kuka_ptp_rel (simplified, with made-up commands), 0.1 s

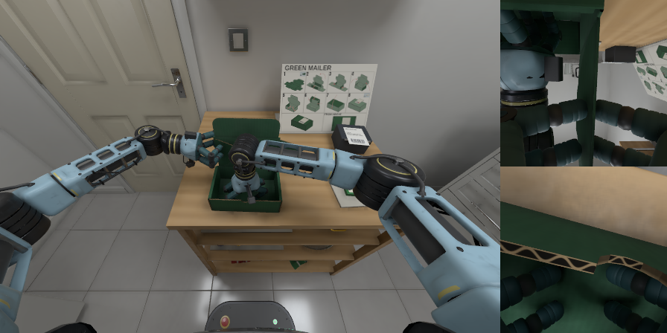R joints 77 13 -88 87 -102 88 150, 451 14 -3, 0 0 -100, -24 97 0, 35, tips 19 -25 110, 19 26 110, -19 26 110, -19 -25 110. L joints 66 51 -74 86 -27 55 4, 529 73 147, 4 -98 -21, 100 4 0, 0, tips 19 13 107, 19 -4 108, -19 -9 103, -19 11 107. Torso joints 663. Base. Head 0 47. Camera 132 0 502, 68 0 -73, 0 -100 0

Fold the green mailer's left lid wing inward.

R: PTP_REL {A1 0.00, A2 -0.03, A3 -0.01, A4 -0.06, A5 0.00, A6 0.00, A7 -0.02}
R: GRIP(42.2)
R: SET_thumb({thumb_x 0.0, thumb_y -2.3, thumb_z 3.0})
R: SET_index({index_x 0.0, index_y 3.0, index_z 3.0})
R: SET_middle({middle_x 0.0, middle_y 3.0, middle_z 2.9})
R: SET_ring({ring_x 0.0, ring_y -2.2, ring_z 2.8})
L: PTP_REL {A1 -0.01, A2 -0.01, A3 0.00, A4 -0.05, A5 0.01, A6 0.03, A7 -0.02}
L: GRIP(0.0)
L: SET_thumb({thumb_x 0.0, thumb_y 0.9, thumb_z 1.1})
L: SET_index({index_x 0.0, index_y -2.1, index_z 3.1})
